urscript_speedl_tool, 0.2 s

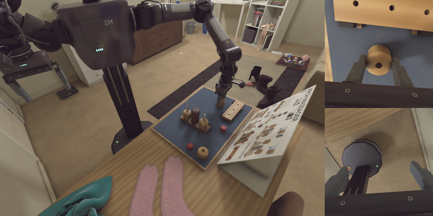R -403 265 398, 0 100 0, -90 0 -43, 110. L 302 613 691, 0 100 0, -69 0 -72, 44. Base. Camera 662, -6 68 73, 100 9 0

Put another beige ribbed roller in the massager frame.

speedl(in_tool([0.000, 0.000, 0.000, 0.00, 0.00, 0.00]), a=5) # right
rq_move(0) # right
speedl(in_tool([-0.005, 0.012, -0.032, 0.00, 0.00, 0.00]), a=5) # left
rq_move(176) # left
set_base([0.000, 0.000, 0.00])
